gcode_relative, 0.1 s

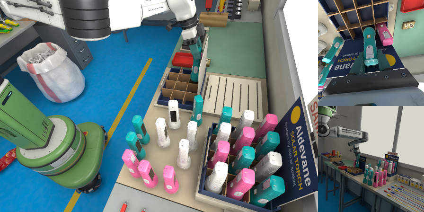R 939 -5 191, 29 -12 -95, 37 93 0, 38. Base. Camera 786 -618 630, -5 63 -78, 99 -6 -11

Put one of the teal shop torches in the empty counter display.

G91 G1 X0.6 Y0.7 Z-4.0 A0.0 B0.0 C0.0 S28.1
